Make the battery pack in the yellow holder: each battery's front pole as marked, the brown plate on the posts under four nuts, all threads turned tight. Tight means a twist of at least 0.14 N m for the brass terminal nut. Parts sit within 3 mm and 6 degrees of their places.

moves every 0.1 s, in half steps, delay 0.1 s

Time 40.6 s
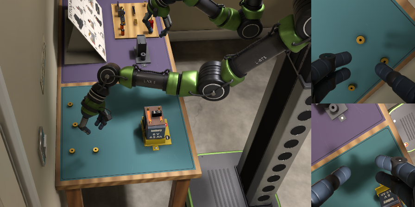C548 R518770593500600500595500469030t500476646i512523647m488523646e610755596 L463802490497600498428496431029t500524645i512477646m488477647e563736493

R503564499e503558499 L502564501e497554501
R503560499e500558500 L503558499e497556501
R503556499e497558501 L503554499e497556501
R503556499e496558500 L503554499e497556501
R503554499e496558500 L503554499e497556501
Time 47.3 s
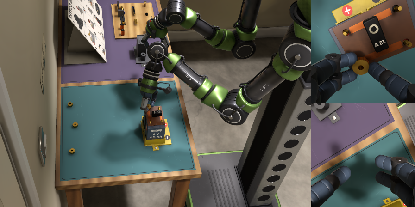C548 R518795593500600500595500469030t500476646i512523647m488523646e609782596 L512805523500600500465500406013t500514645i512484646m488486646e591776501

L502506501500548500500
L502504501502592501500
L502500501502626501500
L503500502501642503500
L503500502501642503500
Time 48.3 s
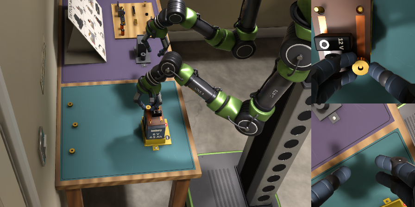C548 R518795593500600500595500469030t500476646i512523647m488523646e609782596 L512806524500600500400500496012t500514645i512484646m488486646e604780493

hold
hold
L504500498500462500500t500496499i500506498
L505500496500422500500t500499500i500502500m500501500
L505500496500384500500t500501500i500499500m500499500
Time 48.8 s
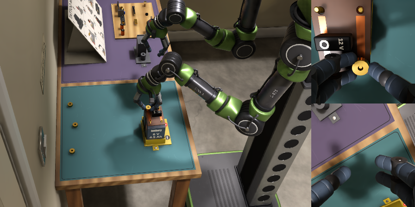C548 R518795593500600500595500469030t500476646i512523647m488523646e609782596 L512806523500600500401500489013t500514645i512484646m488485646e604780493

L505500496500364500500t500502499i500497500m500498500
L504498498499352502500i500496500m500497500
L503496499497356501500t500501500i500502501m500498501
L501496498497398501500t500493498i500505499m500504499
L500496500497454501500t500485494i500512496m500511496
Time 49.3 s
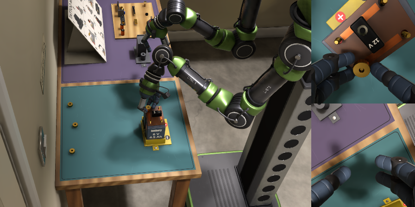C548 R518795593500600500595500469030t500476646i512523647m488523646e609782596 L512806523501600501448501415018t500518645i512482646m488482646e595778499

L500498500499524502500t500477489i500516493m500517493
L502498501500580500500t500481491m500515494
L502496501502618501500t500487495i500510496m500511496
L502496501500636500500t500489496i500508497m500510497
L502496501501640503500t500488495i500509497
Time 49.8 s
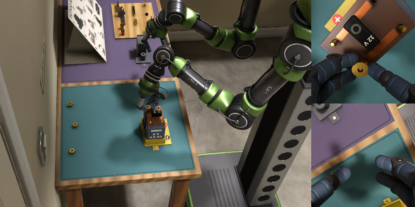C548 R518795593500600500595500469030t500476646i512523647m488523646e609782596 L512806523502600500419502441011t500514644i512486645m488485645e598779497

L500498500500624504500t500490496i500507498m500508498
L500498500500556504500t500496499i500502499m500503499
L501498498501478503500t500501500i500499500m500499500
L504498498502412501500t500502500i500498500m500498500
L504498498500374500500
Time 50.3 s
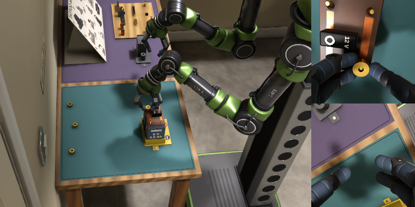C548 R518795593500600500595500469030t500476646i512523647m488523646e609782596 L512806523501600500406501465015t500517645i512484646m488484646e602780495

L503498499499358502500
L503498499497358501500t500502501i500501501m500502501
L501496498496398502500t500493498i500504499m500505499
L501496498497454501500t500484493i500511496m500512495
L501496498499524502500t500481491i500514494m500514494
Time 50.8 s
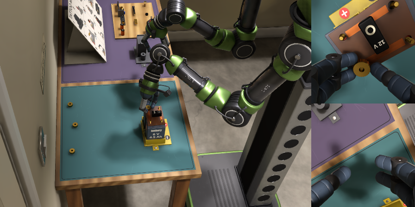C548 R518795593500600500595500469030t500476646i512523647m488523646e609782596 L512806523500600500457500410014t500516645i512485646m488485646e593777500

L502496501500580500500t500485493i500512495m500512495
L502496501502618501500t500486494i500511496m500511496
L502496501500636500500i500512496
L500496500501640503500t500485494i500513495m500512496
L500496500501624503500t500489496i500510497m500508497
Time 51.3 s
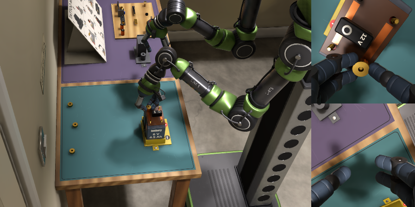C548 R518795593500600500595500469030t500476646i512523647m488523646e609782596 L512806523502600500409502458011t500514644i512486645m488487645e600780495

L501498498500554504500t500496499i500503499m500503499
L501498498500476504500t500501500i500499500m500499500
L504498498501412503500t500501500i500498500m500498500
L504498498500376500500
L503496499500358500500
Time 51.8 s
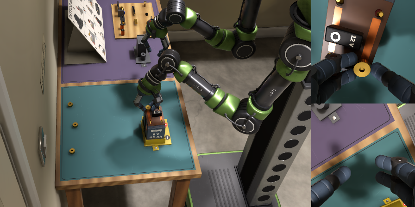C548 R518795593500600500595500469030t500476646i512523647m488523646e609782596 L512806523501600500410501457016t500517645i512484646m488485646e602780495

L501496498497358501500t500502501i500501501m500501501
L501496498497398501500t500493498i500505499m500505499
L501496498497454501500t500484494i500512496m500512496
L501498498499524502500t500478490i500516493m500517493
L503498499500578500500t500483492i500514494m500514494
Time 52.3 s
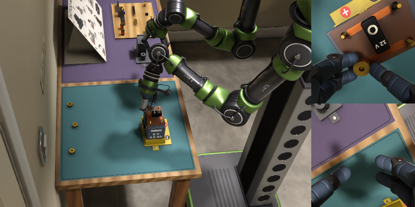C548 R518795593500600500595500469030t500476646i512523647m488523646e609782596 L512806523501600500455500411011t500515644i512486646m488487646e593777500

L502498501502618501500t500485493i500513495m500512495
L502498501500636500500t500487495i500512496m500510496
L502498501501640503500t500488496i500511496m500509497
L500498500500630504500t500489496i500510496m500508497
L501496498501594505500t500489496i500509497m500507498
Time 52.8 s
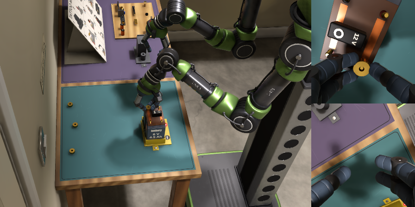C548 R518795593500600500595500469030t500476646i512523647m488523646e609782596 L512806523502600500406502466011t500515644i512486646m488487646e600779496

L501496498t500490496i500508497m500506498
L501496498501524503500t500491497i500507498
Lt500492497m500505498
L501498498t500493498i500507498
Lt500494498i500506498
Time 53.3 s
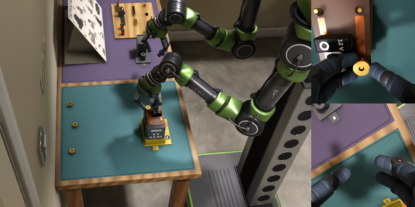C548 R518795593500600500595500469030t500476646i512523647m488523646e609782596 L512806523500600500400500497012t500515644i512485646m488486646e604780493

L501498498500494500500t500495498i500505498m500504498
L501498498500462500500t500498499i500502499m500501499
L504498498500424500500t500501500i500499500m500499500
L504498498500388500500t500502500i500498500m500498500
L504498498499366502500t500503500i500497500m500498500
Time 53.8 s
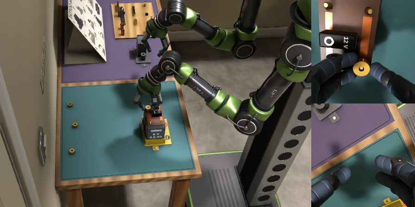C548 R518795593500600500595500469030t500476646i512523647m488523646e609782596 L512806523501600500403501474015t500517645i512485646m488485646e603780494

L503498499499354502500
L503498499497358501500i500499500
L501496498497398501500t500492497i500507498m500506498
L500496500497454501500t500483493i500514495m500513495
L500498500499524502500t500503501i500501501m500501501
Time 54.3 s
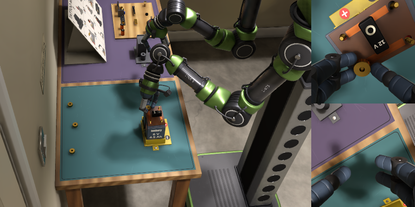C548 R518795593500600500595500469030t500476646i512523647m488523646e609782596 L512806523500600500457501410014t500516644i512485646m488485645e593777500

L502498501500580500500t500497499i500503499m500503499
L503498499502618501500t500487495i500510496m500509497
L501498498500636500500t500483492i500513494m500511495
L500498500501638503500t500487495i500510496m500508497
L500498500501622503500t500490496i500507497m500507497
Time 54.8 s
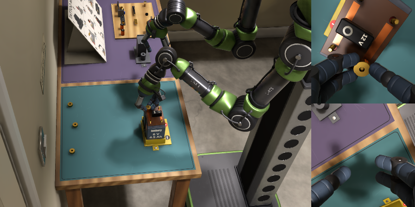C548 R518795593500600500595500469030t500476646i512523647m488523646e609782596 L512806523502600500414502449011t500515643i512487645m488487645e599779497

L500498500500554504500t500497499i500502499m500502499
L501498498501478503500t500501500i500499500m500499500
L503498499501412503500t500502500i500499500m500499500
L504498498500374500500i500499500
L501498498499356502500
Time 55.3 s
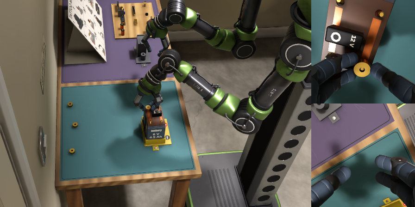C548 R518795593500600500595500469030t500476646i512523647m488523646e609782596 L512806523501600501414501449016t500518644i512485645m488484646e600779496

L501498498497358501500t500504502i500500501m500498501
L501496498496400502500t500495499i500504499m500504499
L501496498497454501500t500485494i500511496m500512496
L501496498499524502500t500478490i500517493m500518493
L500498500500578500500t500484492i500514494m500514494
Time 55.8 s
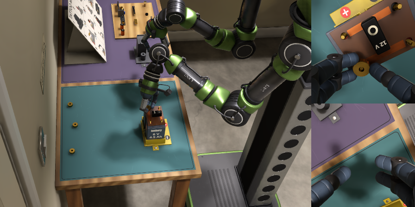C548 R518795593500600500595500469030t500476646i512523647m488523646e609782596 L512806523500600500458500409012t500515643i512486645m488486645e593777501

L500498500502618501500t500489496i500511496m500510496
L502496501500636500500
L502496501501640503500t500487495i500512495m500511496
L500496500501622503500t500489496i500509497m500509497
L501496498500554504500t500496499i500503499m500503499
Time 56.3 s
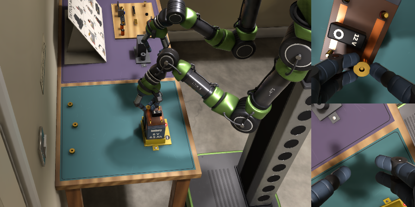C548 R518795593500600500595500469030t500476646i512523647m488523646e609782596 L512806523502600500406502466011t500516643i512487645m488487645e600780495

L502496497501476503500t500501500i500499500m500499500
L504498498501412503500t500501500i500499500m500499500
L503498499500374500500
L503498499499358502500
L503498499497358501500t500503501i500498501m500499501
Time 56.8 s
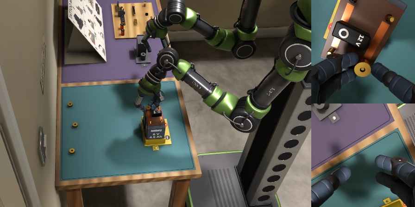C548 R518795593500600500595500469030t500476646i512523647m488523646e609782596 L512806523501600501426501433016t500518644i512486646m488485646e598779497

L501498498497398501500t500493498i500505498m500506498
L501496498497454501500t500484493i500512495m500513495
L501496498499524502500t500478489i500517492m500518492
L503496499500580500500t500481491i500516493m500516493
L502496501502618501500t500482492i500516494m500515494
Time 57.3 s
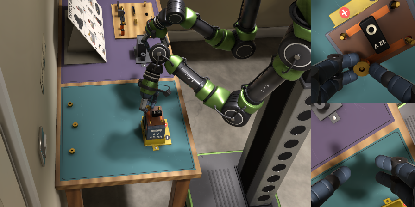C548 R518795593500600500595500469030t500476646i512523647m488523646e609782596 L512806523500600500451500413011t500515643i512487645m488488645e593777500

L500496500500636500500m500514494
L500496500501640503500t500483493
L500496500500630504500i500515494m500513495
L500496500501592505500t500484493
L500496500501554505500i500514494m500512495
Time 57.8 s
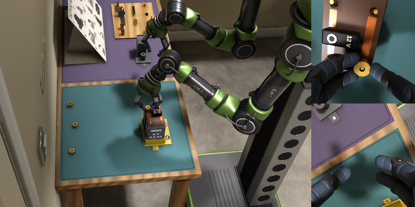C548 R518795593500600500595500469030t500476646i512523647m488523646e609782596 L512806523502600500402502482011t500516643i512487645m488488645e602780494

Lt500485494i500513495
L501496498m500511496
Lt500486495m500510496
L501496498500500500500i500512495
Lt500487495m500510496
Lt500488495i500511495m500509496
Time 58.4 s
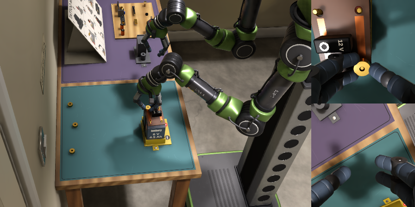C548 R518795593500600500595500469030t500476646i512523647m488523646e609782596 L512806523500600500400500497011t500516644i512487646m488488646e604781493

L501498498500494500500t500491497i500508497m500507498
L501498498500462500500t500497499i500503499m500502499
L503498499500424500500t500501500i500499500m500499500
L504498498500388500500t500502500i500498500m500498500
L504498498500366500500i500498500
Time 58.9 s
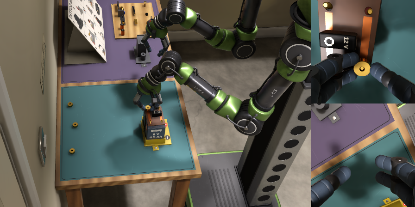C548 R518795593500600500595500469030t500476646i512523647m488523646e609782596 L512806523501600500403501474015t500518644i512486646m488486646e603780494

L504498498499354502500
L503498499497358501500t500502501i500499501
L500496500497398501500t500493498i500506498m500507498
L500496500497454501500t500484493i500513495m500514495
L501498498499524502500t500481492i500515494m500515494
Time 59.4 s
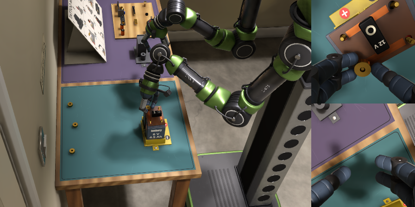C548 R518795593500600500595500469030t500476646i512523647m488523646e609782596 L512806523500600501457501410014t500517644i512486646m488486646e593777500

L501498498500580500500t500485493i500512495
L500498500500618500500t500486494m500512495
L500496500500636500500
L500496500501638503500t500485494i500513495m500513495
L500496500500622504500t500488495i500510496m500510496
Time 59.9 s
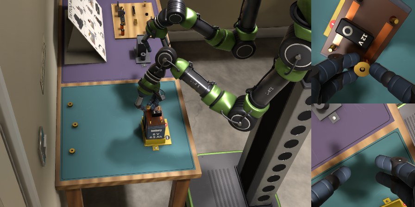C548 R518795593500600500595500469030t500476646i512523647m488523646e609782596 L512806523502600500409502458011t500516643i512487645m488487645e600780495

L500496500500554504500t500496499i500503499m500504499
L501496498501478503500t500501500i500499500m500499500
L503498499501412503500t500502500i500498500m500499500
L504498498500374500500
L503498499499356502500
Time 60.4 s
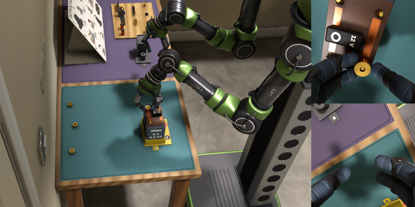C548 R518795593500600500595500469030t500476646i512523647m488523646e609782596 L512806523501600500410501457016t500518644i512486645m488485646e602780495

L503498499499358502500t500503501i500498501m500499500
L501496498496398502500t500494499i500505499m500506498
L501496498497454501500t500485494i500512496m500513495
L501498498500524500500t500478490i500517493m500518492
L501498498500578500500t500481491m500517493
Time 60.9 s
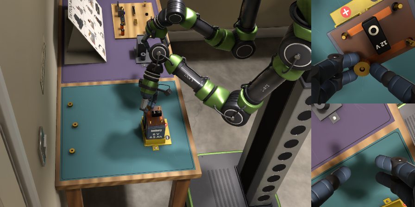C548 R518795593500600500595500469030t500476646i512523647m488523646e609782596 L512806523500600500458500409012t500516643i512487645m488487645e593777501

L500498500500618500500t500482492
L500496500499636502500t500483493i500513495
L500496500501640503500t500484493m500516494
L500496500501622503500t500488495i500509496m500512495
L500496500501554503500t500496499i500503499m500504499
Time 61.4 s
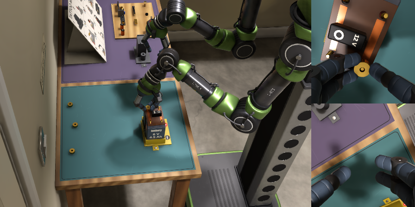C548 R518795593500600500595500469030t500476646i512523647m488523646e609782596 L512806523502600500406502466011t500516643i512489645m488487646e601780495

L501496498501476503500t500501500i500499500m500499500
L503498499501410503500t500501500i500499500m500499500
L503498499499374502500
L503498499499356502500
L501498498497358501500t500500501m500502499
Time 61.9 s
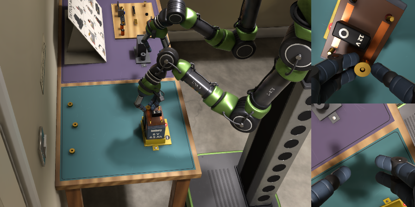C548 R518795593500600500595500469030t500476646i512523647m488523646e609782596 L512806523501600501419501441015t500518644i512487645m488485646e600779496

L501498498497398501500t500491497i500507498m500509497
L501496498497454501500t500482492i500514494m500516493
L501498498499524502500t500480490i500517493m500518493
L501498498500578500500t500482491
L500496500500618500500t500483493i500515494m500515494
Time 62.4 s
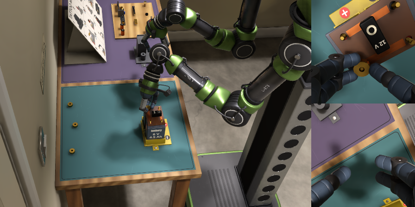C548 R518795593500600500595500469030t500476646i512523647m488523646e609782596 L512806523500600500450500413011t500516643i512488645m488487645e593777500

L500496500500636500500t500486494i500514494m500512495
L500496500501640503500
L500496500501630503500t500485493
L500496500501592505500t500485494
L500496500501554505500i500513495
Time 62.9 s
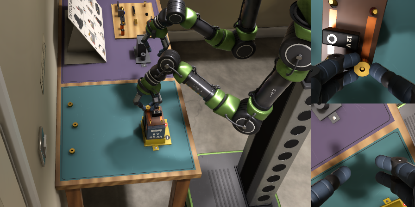C548 R518795593500600500595500469030t500476646i512523647m488523646e609782596 L512806523502600500402502482011t500516643i512488645m488488645e602780494

Lm500511496
Lt500488496i500511496m500509497
Lt500492498i500509497m500507498
L501498498500500500500
L501498498500494500500t500494498i500508497m500506498
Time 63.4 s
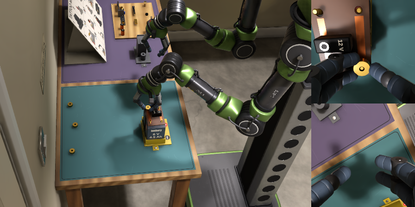C548 R518795593500600500595500469030t500476646i512523647m488523646e609782596 L512806523500600500400500498012t500516644i512487646m488487646e604781493

L501498498500462500500t500498499i500503499m500502499
L501498498500424500500t500501500i500499500m500499500
L503498499500388500500t500502500i500498500m500498500
L503498499500366500500
L503500499497354501500
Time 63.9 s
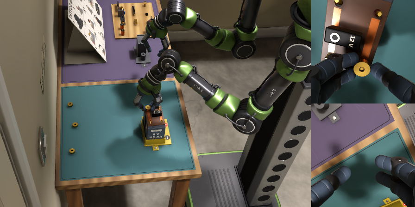C548 R518795593500600500595500469030t500476646i512523647m488523646e609782596 L512806523501600501409501458016t500518644i512486646m488484647e602780494

L503498499497356501500t500502501m500501500
L503498499497398501500t500493498i500506498m500507498
L503496499497452501500t500484494i500513495m500514495
L501498498498522499500t500478490i500518493m500518492
L501498498500578500500t500482492i500515494m500515494
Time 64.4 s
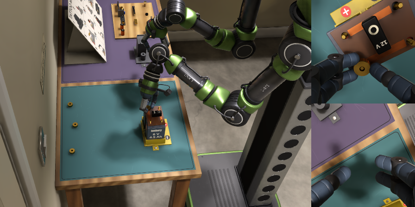C548 R518795593500600500595500469030t500476646i512523647m488523646e609782596 L512806523500600500458500409012t500516644i512487645m488487646e593777501

L501498498500618500500t500485494i500514495m500512496
L501496498501638503500t500491497i500510497m500507498
L500498500501640503500
L500498500501622503500t500492497i500508497m500506498
L501498498500554504500t500497499i500503499m500502499
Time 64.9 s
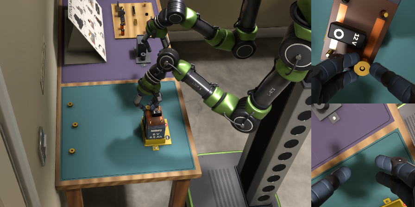C548 R518795593500600500595500469030t500476646i512523647m488523646e609782596 L512806523502600500406502466012t500516644i512487646m488488646e600780495

L501498498501478503500t500500499i500499500m500499500
L504498498499412502500t500502500i500498500m500498500
L504498498500374500500t500502500
L503498499499356502500
L503498499499358502500t500502501
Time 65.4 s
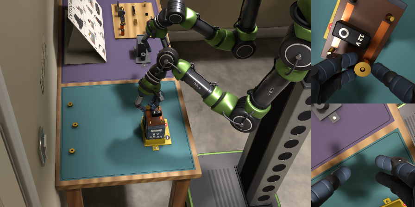C548 R518795593500600500595500469030t500476646i512523647m488523646e609782596 L512806523501600501419501441017t500519644i512485646m488485646e600779496

L501496498497398501500t500493498i500507498m500507498
L501496498497454501500t500484494i500514495m500514495
L501496498497524501500t500478490i500518492m500519492
L501498498500580500500t500485494i500513495m500514494
L500498500502618501500
